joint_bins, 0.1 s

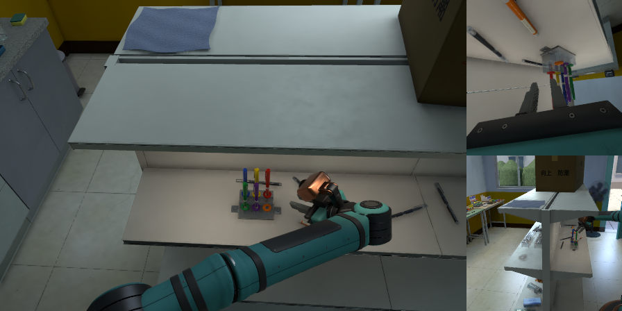R joints 28 0 103 57 99 -118, 613 -89 102, 15 86 -49, -99 11 -10, 24. Base. Camera 69 -292 923, 53 41 -74, 58 -82 -4

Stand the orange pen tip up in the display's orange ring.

126 131 122 106 127 122 56 128 128 128
